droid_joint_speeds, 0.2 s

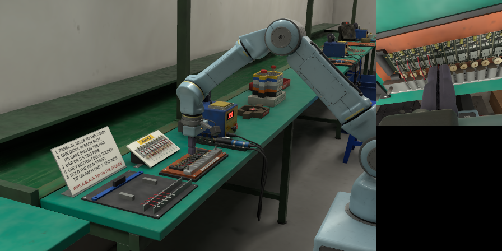R joints 5 41 8 89 -22 59 -11, 627 1 48, 0 0 -100, 1 -100 0, 1. Torso joints 378. Base. Camera -7 1282 546, 43 -86 -28, -89 -45 1

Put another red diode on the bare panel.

[0.01, 0.03, 0.00, 0.01, 0.01, -0.05, 0.00, 1.00, 0.000, 0.000, 0.000, 0.00]
